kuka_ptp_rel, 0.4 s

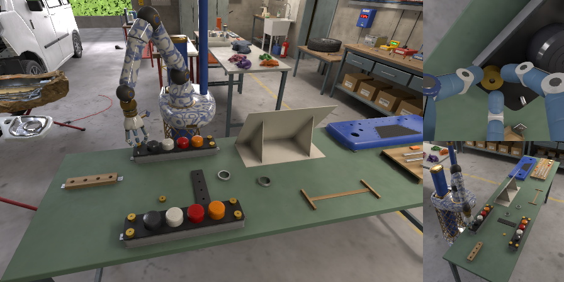R joints 43 26 2 122 4 32 -58, 357 -236 73, 3 5 -100, 97 25 4, 24, tips 0 -21 146, 18 7 146, -16 13 146. Torso joints 586. Base. Camera 1300 -69 700, -81 16 -57, 19 98 1

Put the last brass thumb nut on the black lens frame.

PTP_REL {A1 -0.23, A2 -2.19, A3 -0.03, A4 -0.58, A5 -0.08, A6 2.75, A7 0.40}
GRIP(28.5)
SET_thumb({thumb_x 0.0, thumb_y -0.9, thumb_z 0.7})
SET_index({index_x 0.5, index_y 2.3, index_z 1.2})
SET_middle({middle_x -1.3, middle_y -0.7, middle_z 0.5})
